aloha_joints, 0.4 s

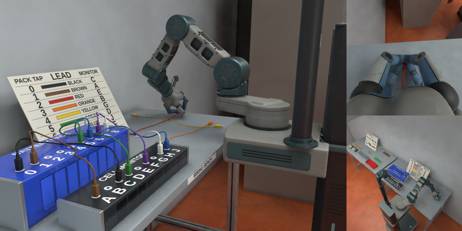R joints 26 -26 44 109 54 21 -154, 541 -332 36, -9 -76 -65, -68 52 -52, 7, tips 0 -8 157, 8 0 157, 0 18 155, -16 0 155. Torso joints 593. Base. Camera -119 1043 360, 45 -87 -23, -89 -46 -1
[0.459, -0.457, 0.769, 1.908, 0.949, 0.374, -2.696, 0.04, 0.000, -0.008, 0.157, 0.008, 0.000, 0.157, 0.000, 0.018, 0.155, -0.016, 0.000, 0.155, 0.593, 0.000, 0.000, 0.000]

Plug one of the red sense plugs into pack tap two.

[0.457, -0.455, 0.724, 1.913, 0.963, 0.398, -2.732, 0.00, 0.000, 0.012, 0.143, -0.022, 0.000, 0.133, 0.000, -0.010, 0.138, 0.011, 0.000, 0.138, 0.593, 0.000, 0.000, 0.000]
